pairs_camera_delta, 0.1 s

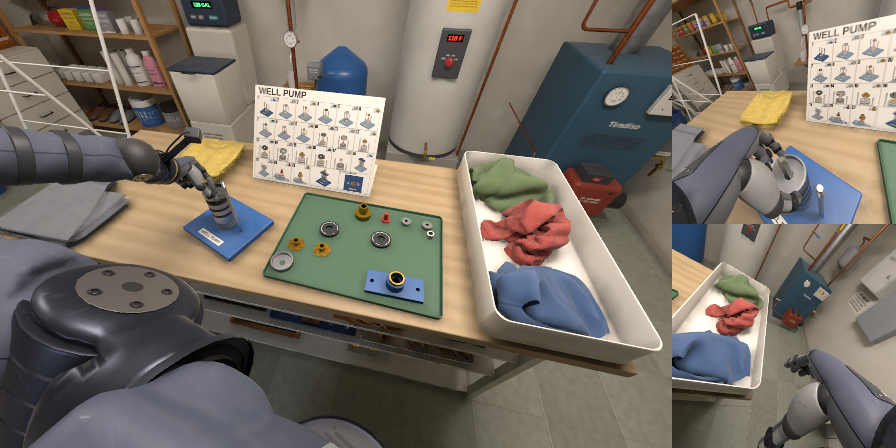R 537 133 300, 0 68 73, 59 -59 55, 96, tips 15 -12 123, 21 106 124, 4 106 125, -13 107 122, -28 104 102. L -316 -90 677, 34 51 79, 43 66 -61, 35, tips 15 -12 124, 15 -79 126, 6 -45 62, -10 -42 56, -22 -41 51. Base. Head 36 47. Camera 585, 0 -68 -73

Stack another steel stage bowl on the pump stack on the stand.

R: position x=+1 y=+1 z=+0 rotation rx=+0.0 ry=+0.0 rz=+0.0 | L: position x=+0 y=+6 z=+5 rotation rx=+0.0 ry=-0.1 rz=+0.1 grip=-15 thumb thumb_x=+1 thumb_y=-16 thumb_z=-2 index index_x=+2 index_y=+16 index_z=-2 middle middle_x=+0 middle_y=+0 middle_z=+0 ring ring_x=+0 ring_y=+0 ring_z=+0 little little_x=+1 little_y=+1 little_z=+0 | base forward=+0 left=+0 turn_left=+0.0 | head pan=-0.1 tilt=+0.0
